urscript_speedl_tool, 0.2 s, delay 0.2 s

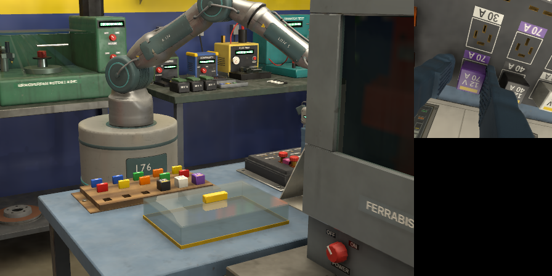R 325 441 1570, 0 100 0, 88 0 48, 37. Base. Camera 499, 0 24 97, 100 0 0

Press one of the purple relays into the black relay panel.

speedl(in_tool([0.001, 0.005, -0.020, 0.00, 0.00, 0.00]), a=5)
rq_move(162)
set_base([0.000, 0.000, 0.00])
